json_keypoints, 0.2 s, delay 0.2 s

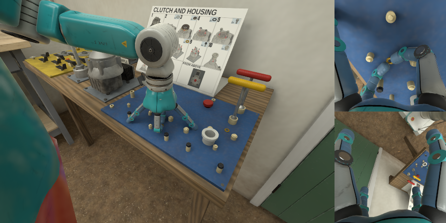R 382 -249 1301, 0 0 -100, 0 100 0, 126, tips 0 -73 123, 72 0 123, 0 72 123, -72 0 123. L 328 296 807, 1 1 -100, 78 62 1, 8, tips 0 10 111, 92 0 112, 0 -11 110, -92 0 112. Base. Head 47 37. Camera 135 63 1089, 54 58 -61, 73 -68 0
{"right": {"points": [382.6, -249.1, 1421.2, 382.5, -322.1, 1301.2, 382.5, -176.0, 1301.2], "thumb": [0.0, -72.6, 123.2], "index": [72.4, 0.0, 123.3], "middle": [0.0, 72.4, 123.3], "ring": [-72.4, 0.0, 123.3]}, "left": {"points": [326.4, 295.0, 926.7, 338.5, 304.3, 806.9, 316.9, 287.3, 806.6], "thumb": [0.0, 10.2, 110.6], "index": [92.5, 0.0, 111.8], "middle": [0.0, -10.7, 110.5], "ring": [-92.1, 0.0, 112.1]}, "base": [0.0, 0.0, 0.000], "head": [0.823, 0.653]}

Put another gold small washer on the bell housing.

{"right": {"points": [382.8, -248.7, 1421.2, 382.7, -321.8, 1301.1, 382.7, -175.7, 1301.2]}, "left": {"points": [324.3, 313.3, 962.3, 333.2, 320.4, 842.4, 317.5, 308.0, 842.2], "thumb": [0.0, 8.2, 109.0], "index": [86.3, 0.0, 115.8], "middle": [0.0, -6.2, 107.7], "ring": [-87.6, 0.0, 115.6]}, "base": [-0.3, 0.1, 0.000], "head": [0.822, 0.652]}
